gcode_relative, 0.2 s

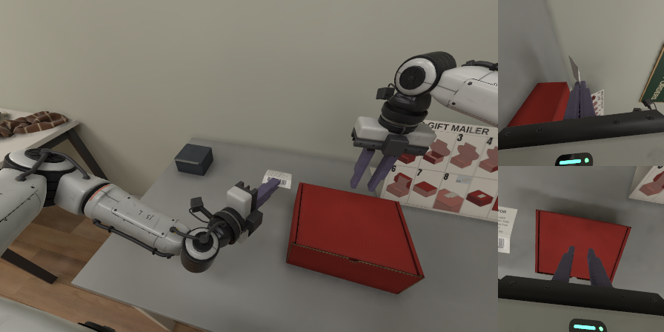R 562 -139 227, 0 0 -100, 6 -100 0, 30. L 519 75 198, 93 -33 -18, 19 -1 98, 0. Base. Head 18 42. Camera 150 26 592, 71 23 -67, 31 -95 0

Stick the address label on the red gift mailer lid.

T2 G91 G1 X-8.0 Y-35.8 Z0.2 A0.0 B0.0 C0.0 S0.0
